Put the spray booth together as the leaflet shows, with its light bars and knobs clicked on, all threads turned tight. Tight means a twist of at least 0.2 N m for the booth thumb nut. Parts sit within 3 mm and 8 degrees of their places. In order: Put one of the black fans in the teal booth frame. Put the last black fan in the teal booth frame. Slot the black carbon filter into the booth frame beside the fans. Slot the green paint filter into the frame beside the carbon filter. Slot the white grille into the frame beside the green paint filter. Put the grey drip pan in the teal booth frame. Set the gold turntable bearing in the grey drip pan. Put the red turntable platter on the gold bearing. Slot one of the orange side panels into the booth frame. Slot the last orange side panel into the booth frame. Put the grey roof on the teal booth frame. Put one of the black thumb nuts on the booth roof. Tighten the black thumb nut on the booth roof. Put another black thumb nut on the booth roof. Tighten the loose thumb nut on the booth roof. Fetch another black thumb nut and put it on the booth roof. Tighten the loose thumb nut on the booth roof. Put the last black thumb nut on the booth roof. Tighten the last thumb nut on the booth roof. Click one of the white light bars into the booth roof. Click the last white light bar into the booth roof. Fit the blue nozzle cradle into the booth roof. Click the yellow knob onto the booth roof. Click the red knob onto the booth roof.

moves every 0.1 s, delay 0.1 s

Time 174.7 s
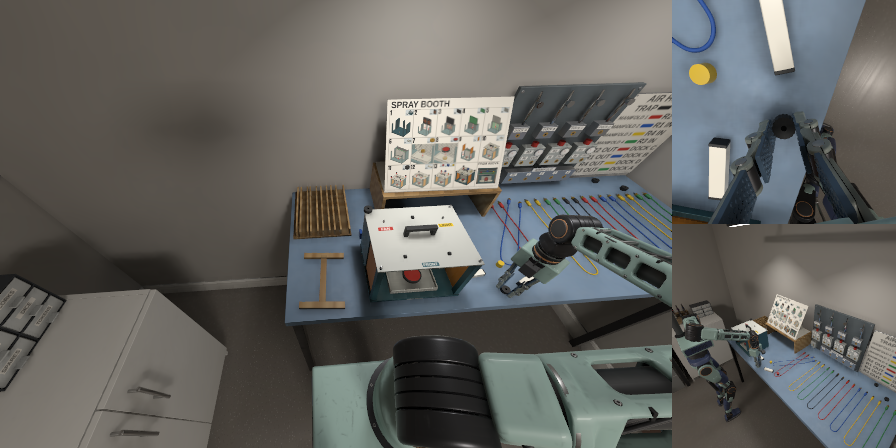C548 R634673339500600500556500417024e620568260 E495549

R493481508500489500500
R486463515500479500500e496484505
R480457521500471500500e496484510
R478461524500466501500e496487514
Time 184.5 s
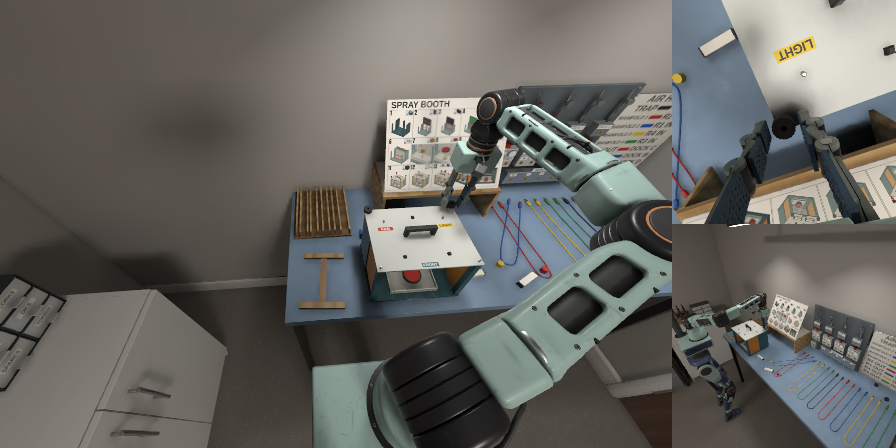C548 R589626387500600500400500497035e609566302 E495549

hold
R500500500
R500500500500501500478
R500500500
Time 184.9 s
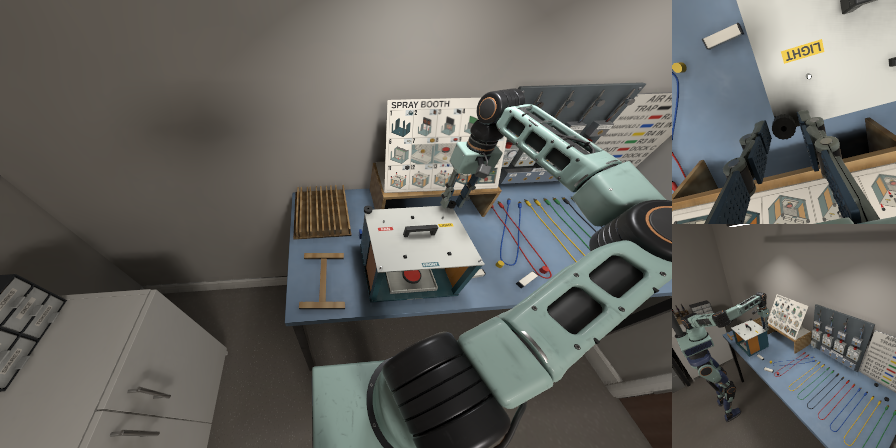C548 R589626387500600500400500493035e609566302 E495549

R500500500500505500500
R500500500500523500500e500499499
R500500500500542500500
R500500500500551500500e498492500
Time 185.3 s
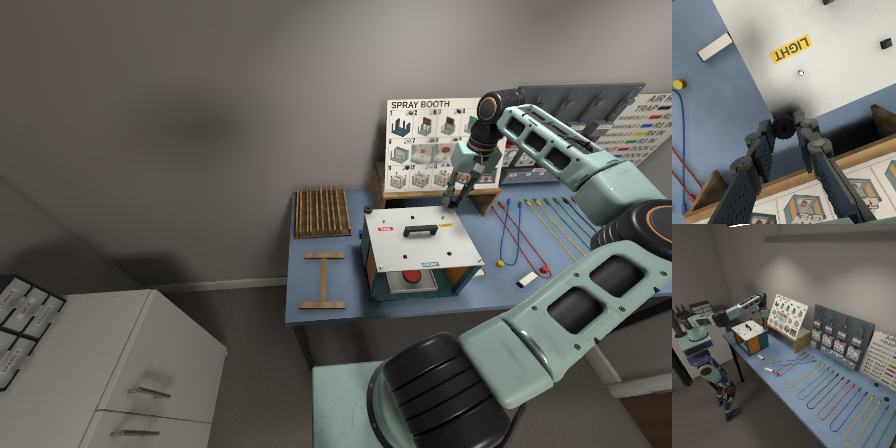C548 R589626387500600500401500517025e609566302 E495549

R500500500500554500500e498492500
R500500500500555500500e498493499
R500500500499554500500
R500500500499553500500e497491500
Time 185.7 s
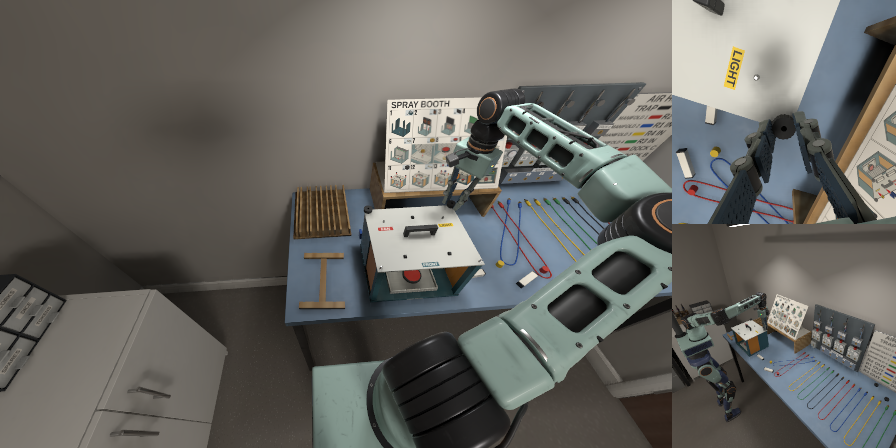C548 R589626388500600500445499583025e608562301 E495549

R500500500500554500500
R500500500500554500500e496489501
R500500500499554500500
R500500500499554500500e496491500
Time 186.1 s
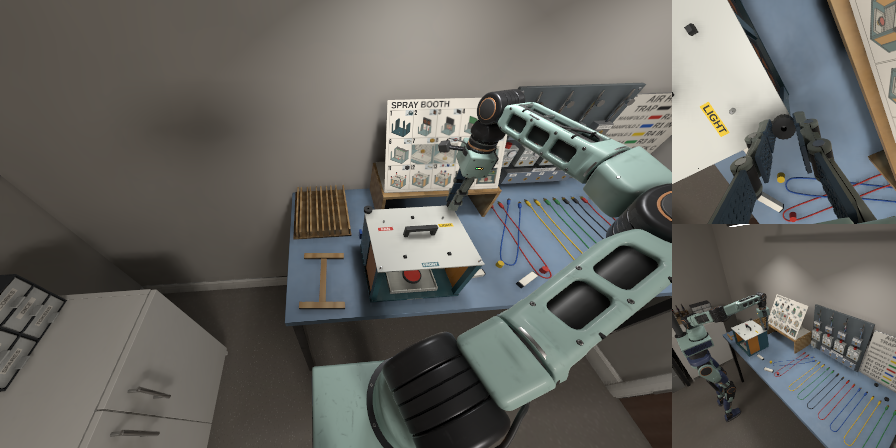C548 R589626387500600501523500597025e607558301 E495549

R500500500499554500500
R500500500499554500500e494489501
R500500500499554500500
R500500500499554500500e494489501
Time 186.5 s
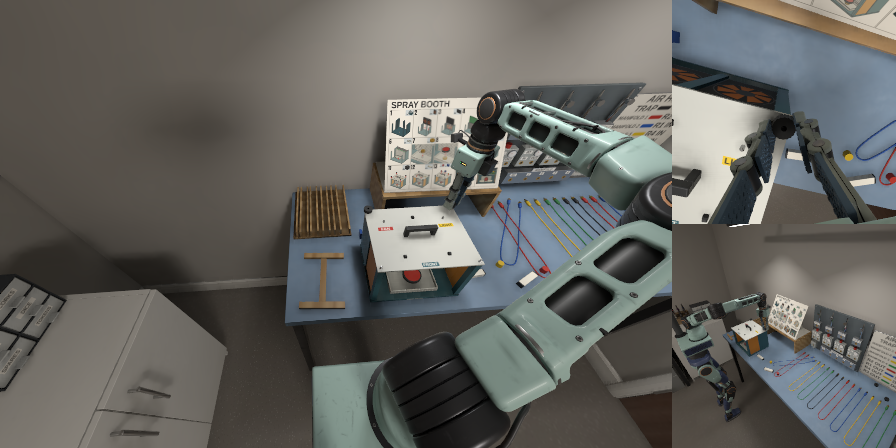C548 R589626387500600500587500549025e605553300 E495549

R500500500500554500500
R500500500500554500500e493488500
R500500500500554500500
R500500500500554500500e492488501
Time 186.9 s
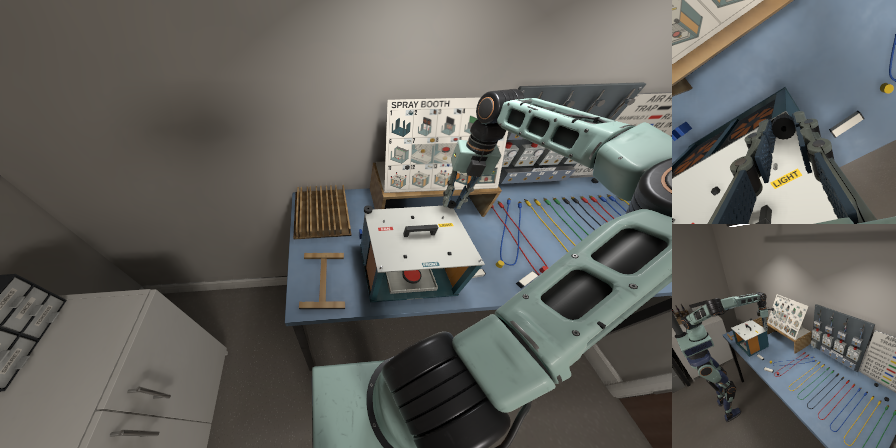C548 R589626387500600500595500470025e602547300 E495549

R500500500500554500500
R500500500500554500500e491487501
R500500500500554500500
R500500500500554500500e490487502
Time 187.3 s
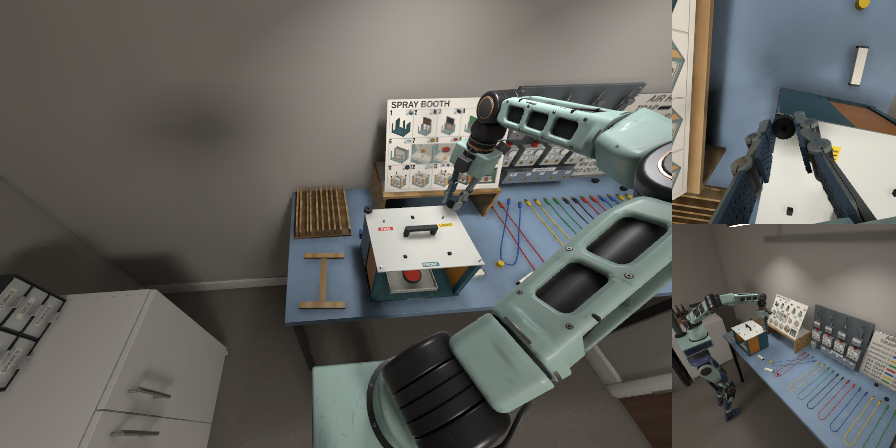C548 R589626387500600500543500410025e598542301 E495549

R500501500500554500500
R500501500500554500500e489488502
R500501500499554500500
R500501500499553500500e487488503
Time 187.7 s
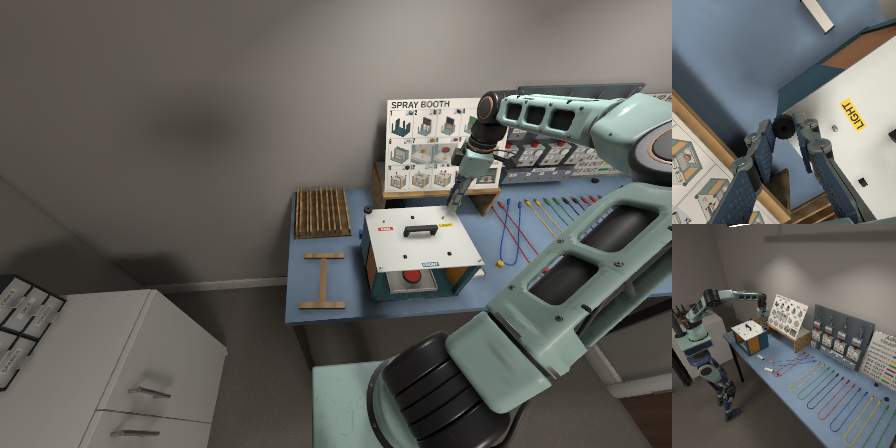C548 R589626388500600500463500407025e593536302 E495549

R500501500499553500500
R500501500499554500500e487490504
R500501499499550500500e482487505
R500501500499531500500
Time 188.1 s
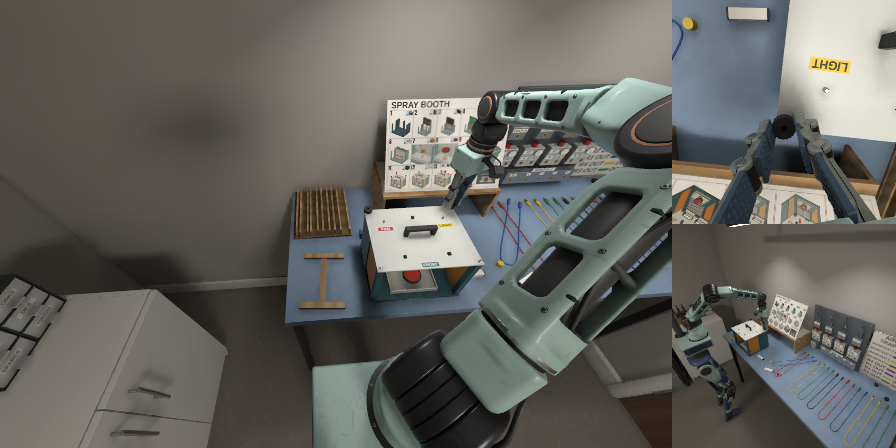C548 R589626388500600501407500463025e587531303 E495549

hold
hold
R500501499500500500500
hold
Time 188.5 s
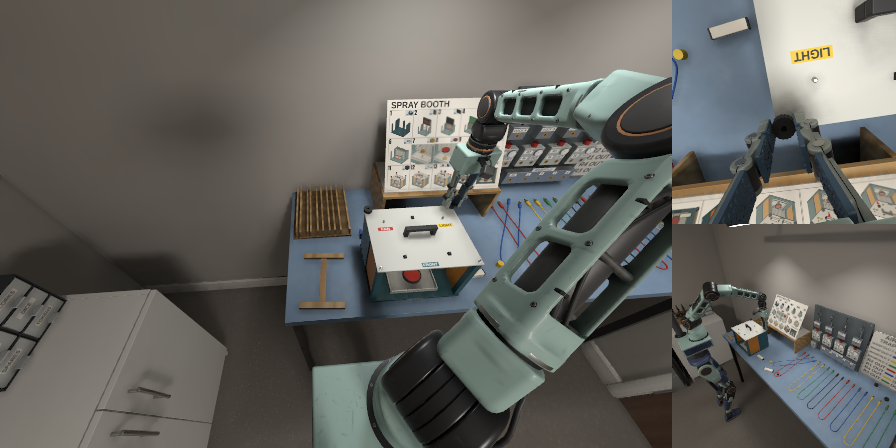C548 R589626388500600500402500481025e583528304 E495549

hold
R500501500500499500510e497499502
R500501500500494500500e494497502
R500501500500476500500
R500499500500458500500
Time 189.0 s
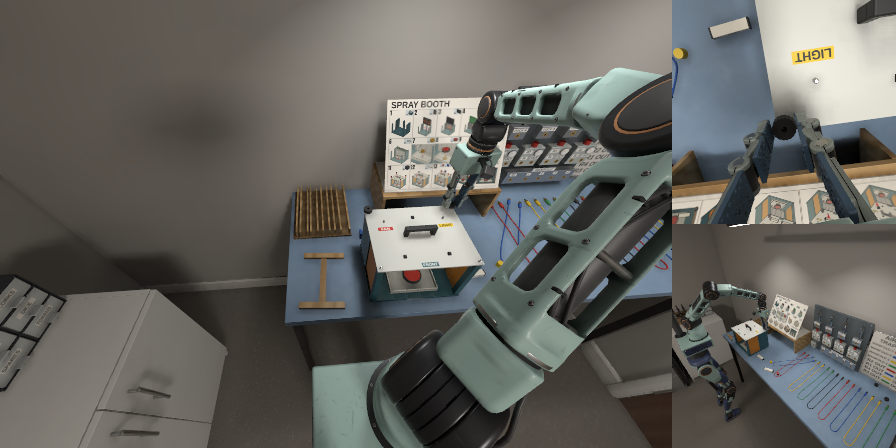C548 R589626387500600500403500478033e582527304 E495549

R501499500500450500500
R500500500500447500500e514510497
R500500500500447500500
R500500500500446500500e515512496
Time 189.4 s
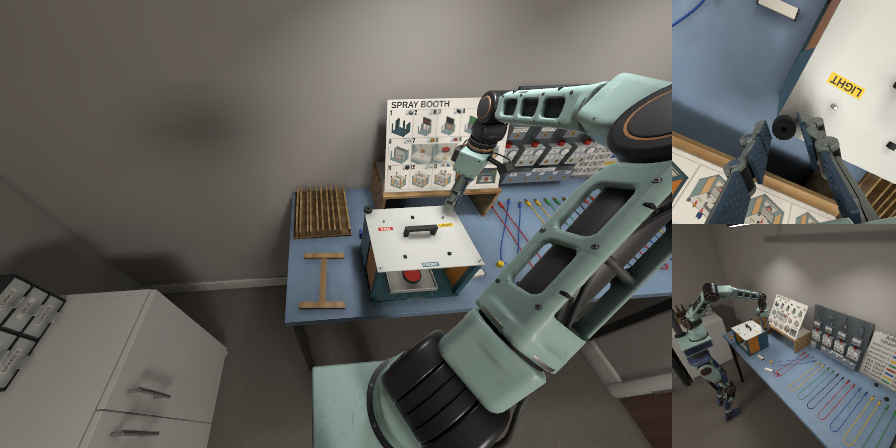C548 R589626388500600500440500420035e586530303 E495549

R499500500500446500500
R500501500500448500500
R500500500500447501500e514514498
R501500500500447501500
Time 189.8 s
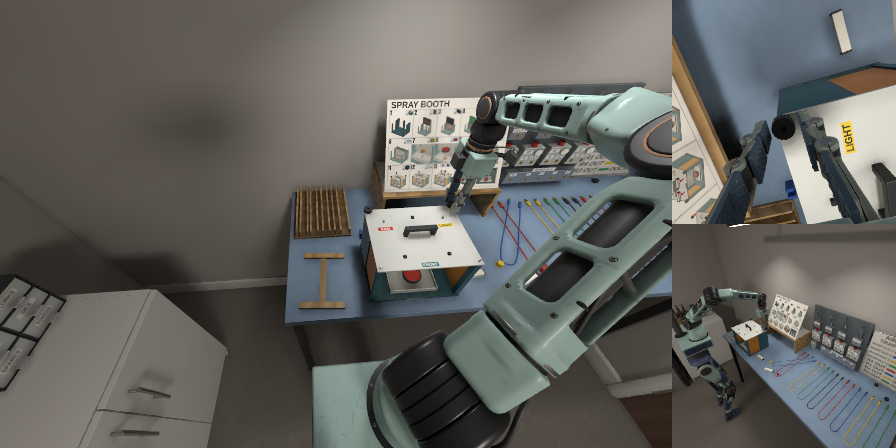C548 R589626387500600500517500402035e591534302 E495549

R501500500500447500500e512514498
R499500500500447500500
R499500500500446500500e511514499
R500500501500446500500
